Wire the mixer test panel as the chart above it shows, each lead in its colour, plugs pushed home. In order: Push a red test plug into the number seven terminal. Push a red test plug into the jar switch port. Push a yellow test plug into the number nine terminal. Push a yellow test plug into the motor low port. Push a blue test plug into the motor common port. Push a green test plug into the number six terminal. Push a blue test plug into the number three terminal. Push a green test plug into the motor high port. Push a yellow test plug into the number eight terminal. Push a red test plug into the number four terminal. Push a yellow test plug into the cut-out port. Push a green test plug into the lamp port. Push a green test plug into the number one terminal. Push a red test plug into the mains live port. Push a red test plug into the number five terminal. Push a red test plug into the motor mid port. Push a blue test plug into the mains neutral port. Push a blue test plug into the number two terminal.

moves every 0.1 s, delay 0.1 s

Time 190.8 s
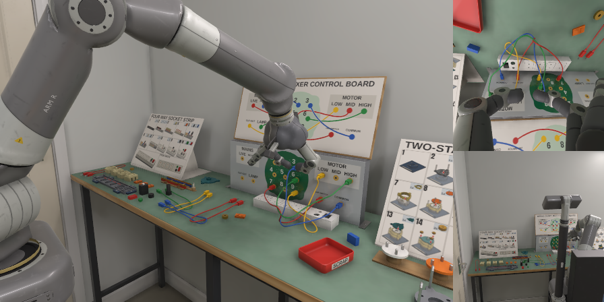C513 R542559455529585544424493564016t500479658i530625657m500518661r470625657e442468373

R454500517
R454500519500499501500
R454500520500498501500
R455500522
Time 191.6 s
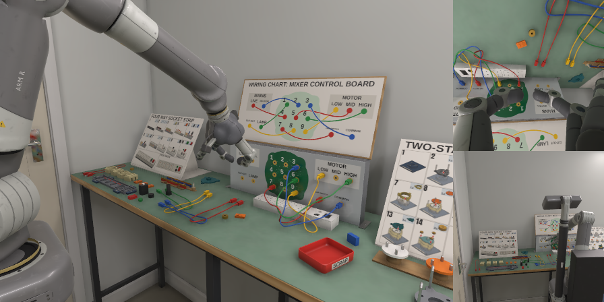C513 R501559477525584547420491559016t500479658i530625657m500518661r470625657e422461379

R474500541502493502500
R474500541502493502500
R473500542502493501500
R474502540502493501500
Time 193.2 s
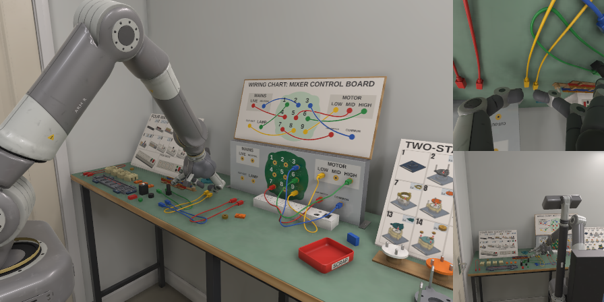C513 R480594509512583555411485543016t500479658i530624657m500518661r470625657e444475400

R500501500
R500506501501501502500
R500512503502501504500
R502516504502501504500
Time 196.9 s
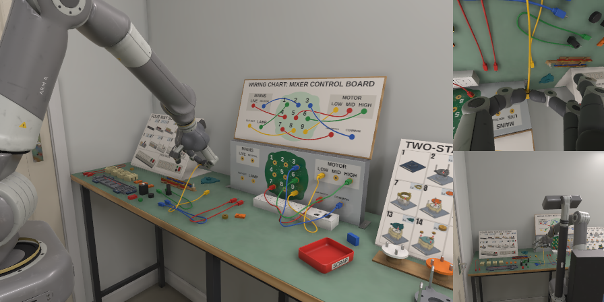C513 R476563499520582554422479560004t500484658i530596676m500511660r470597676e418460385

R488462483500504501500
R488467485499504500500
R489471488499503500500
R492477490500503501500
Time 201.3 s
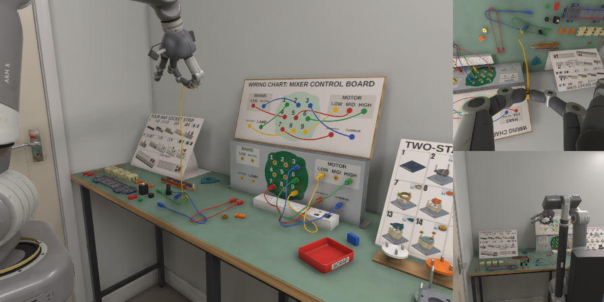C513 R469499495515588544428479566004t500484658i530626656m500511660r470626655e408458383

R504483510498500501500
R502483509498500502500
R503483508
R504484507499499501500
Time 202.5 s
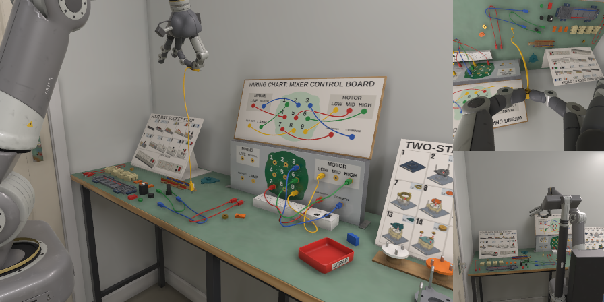C513 R472486501511591541428479566004t500484658i530626656m500512660r470626655e422463392

hold
hold
hold
hold
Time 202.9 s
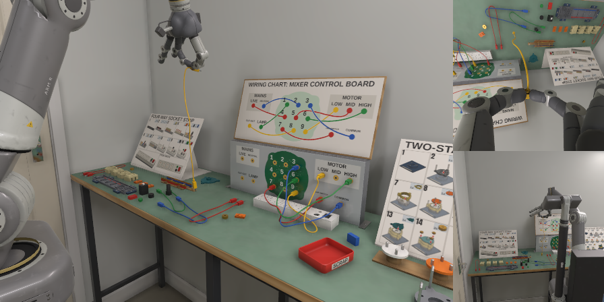C513 R472486501511591541428479566004t500484658i530626656m500512660r470626655e422463392

hold
hold
hold
hold
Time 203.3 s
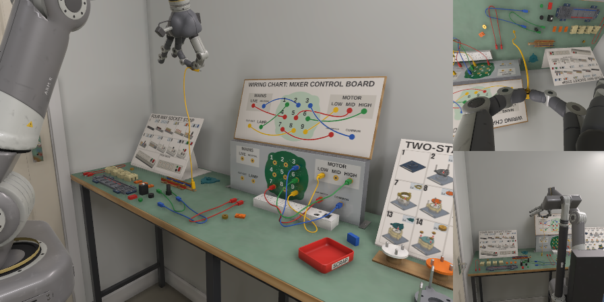C513 R472486501511591541428479566004t500484658i530626656m500512660r470626655e422463392

hold
hold
hold
hold
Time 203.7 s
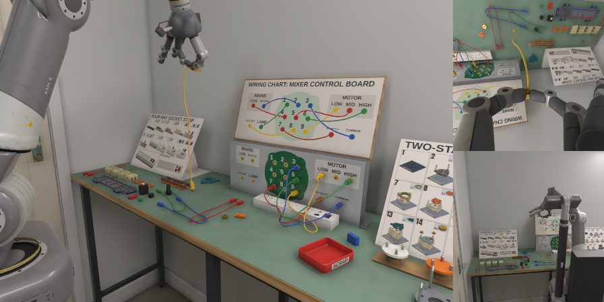C513 R472486501511591541428479566004t500484658i530626656m500512660r470626655e422463392

hold
hold
hold
hold
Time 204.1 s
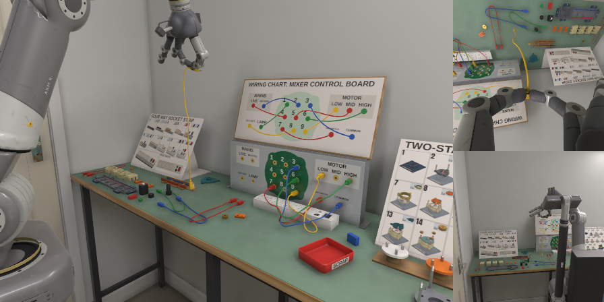C513 R472486501511591541428479566004t500484658i530626656m500512660r470626655e422463392

hold
hold
hold
hold
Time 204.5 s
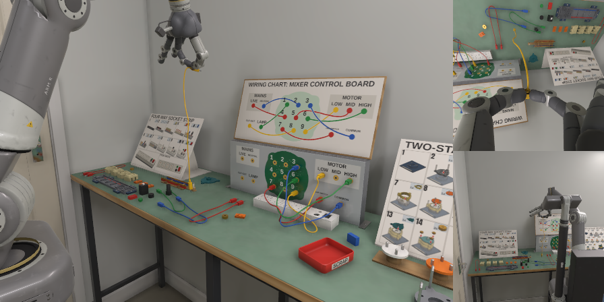C513 R472486501511591541428479566004t500484658i530626656m500512660r470626655e422463392

hold
hold
hold
hold
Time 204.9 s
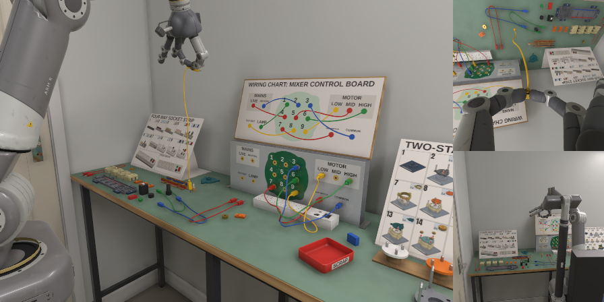C513 R472486501511591541428479566004t500484658i530626656m500512660r470626655e422463392

hold
hold
hold
hold
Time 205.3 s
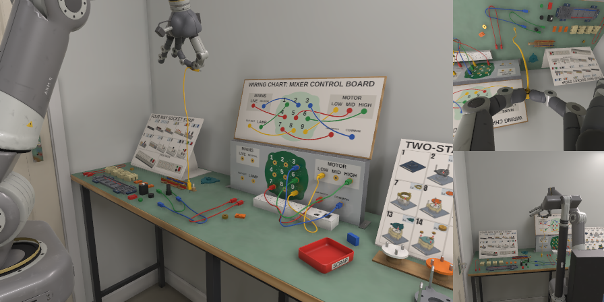C513 R472486501511591541428479566004t500484658i530626656m500512660r470626655e422463392

hold
hold
hold
hold
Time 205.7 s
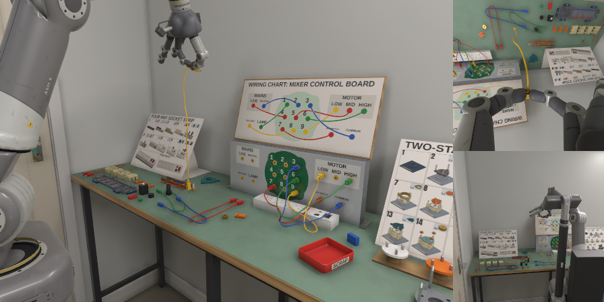C513 R472486501511591541428479566004t500484658i530626656m500512660r470626655e422463392

hold
hold
R507500492
R515500483
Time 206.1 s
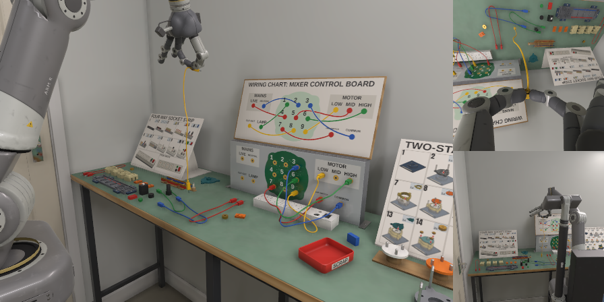C513 R473486500511591541428479566004t500484658i530626656m500512660r470626655e422462391

R523499474501500500500
R528500469501500499500
R531501467
R533501466
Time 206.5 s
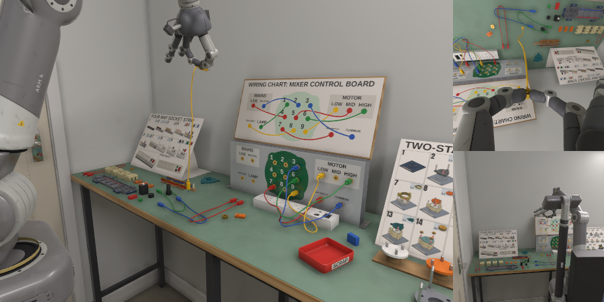C513 R483486489512590542428479566004t500484658i530626656m500512660r470626655e420461385

R534501466500501500500
R534501467501501499500
R534501467
R535502468
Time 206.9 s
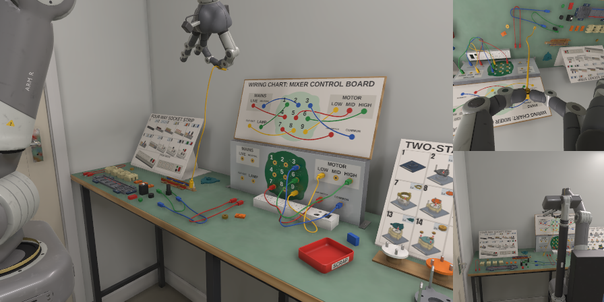C513 R500487472513589543428479566004t500484658i530626656m500512660r470626655e422461381

R537503469
R537503470500501499500
R537502470501501499500
R537502471501500499500
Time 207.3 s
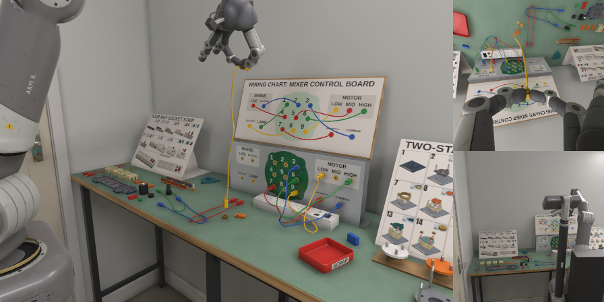C513 R516488459514589544428479566004t500484658i530626656m500512660r470626655e430463378

R538503471
R538504472500501499500
R537503474501501499500
R535503476
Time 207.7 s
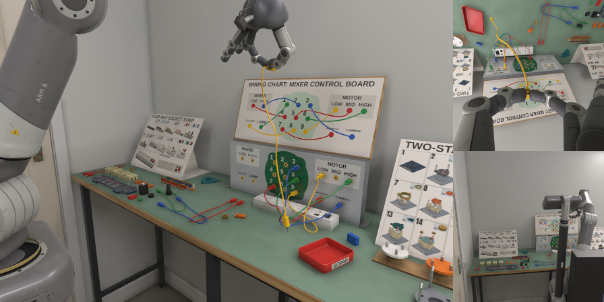C513 R531489448515588544428479566004t500484658i530626656m500512660r470626655e442469377

R529503481
R520502488500500499500
R510501494
hold
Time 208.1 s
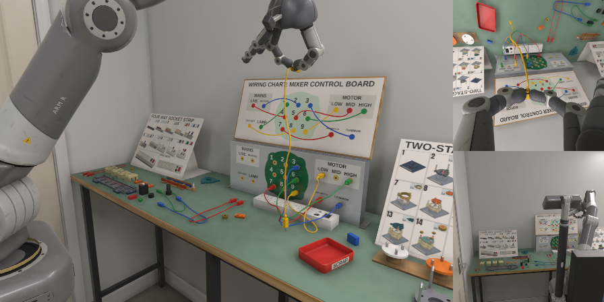C513 R543490440515588545428479566004t500484658i530626656m500512660r470626655e450474377

hold
hold
hold
hold
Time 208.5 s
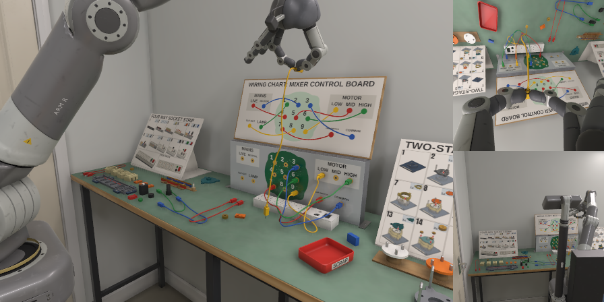C513 R543490440516588545428479566004t500484658i530626656m500512660r470626655e450474377

hold
hold
hold
hold
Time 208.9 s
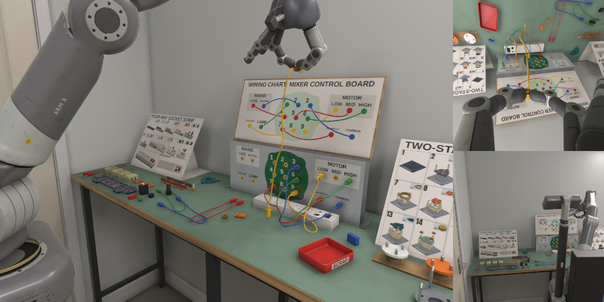C513 R543490440516588545428479566004t500484658i530626656m500512660r470626655e450474377

hold
hold
hold
hold
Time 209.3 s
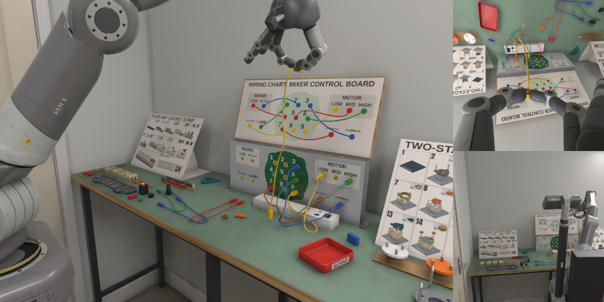C513 R543490440516588545428479566004t500484658i530626656m500512660r470626655e450474377

hold
hold
hold
hold
